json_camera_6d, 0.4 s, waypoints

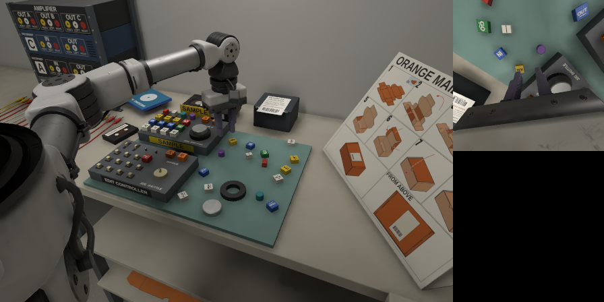R -2 -60 831, 4 83 56, -87 31 -40, 28. Base. Camera 470, -4 -82 -57
{"arm": {"position": [-0.002, -0.060, 0.831], "rotation": [0.500, 0.471, -0.727, -0.866, 0.307, -0.396], "gripper": 0.028}, "base": [0.000, 0.000, 0.000]}

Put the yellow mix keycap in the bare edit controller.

{"arm": {"position": [0.017, -0.051, 0.851], "rotation": [0.411, 0.505, -0.759, -0.910, 0.267, -0.316], "gripper": 0.028}, "base": [0.000, 0.000, 0.000]}
